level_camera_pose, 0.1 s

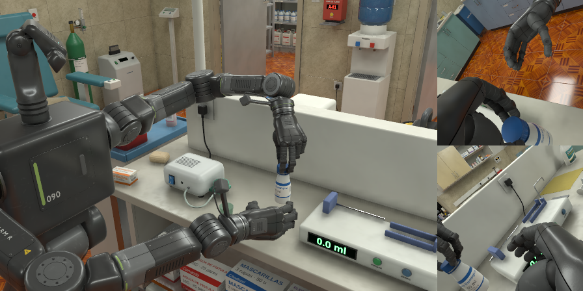R 111 565 867, 23 28 93, 97 -4 -23, 68, tips 15 5 125, 21 89 125, 4 88 125, -13 88 122, -28 91 109. L 160 532 1011, -1 100 -3, -18 3 98, 27, tips 14 -22 124, 24 -63 125, 6 -65 125, -10 -43 56, -22 -42 51. Camera 750, -1 42 91, 100 3 0
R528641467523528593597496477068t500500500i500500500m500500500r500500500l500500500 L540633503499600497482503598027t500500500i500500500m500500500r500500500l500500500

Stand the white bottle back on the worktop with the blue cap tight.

R528641467523527593597496477068t500500499i501500500 L544639514498600498481502598011t504473492i498513496m500513495
